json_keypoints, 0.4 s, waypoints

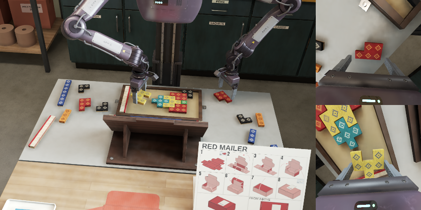R 196 -121 61, 0 0 -100, 94 -34 0, 89. L 79 325 34, 0 -1 -100, -86 -50 1, 101. Base. Camera 1594 49 1204, -76 -4 -65, -8 100 2
{"right": {"points": [195.6, -121.6, 181.1, 144.3, -103.0, 61.1, 247.1, -139.6, 61.1]}, "left": {"points": [78.9, 325.4, 153.8, 26.2, 294.0, 34.2, 130.9, 355.0, 33.4]}, "base": [0.0, 0.0, 0.000]}

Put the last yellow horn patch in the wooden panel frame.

{"right": {"points": [172.7, -76.2, 170.4, 120.5, -75.4, 50.4, 224.7, -77.4, 50.4]}, "left": {"points": [79.0, 325.8, 152.6, 26.2, 294.6, 33.0, 131.1, 355.5, 32.2]}, "base": [0.0, -0.1, 0.000]}
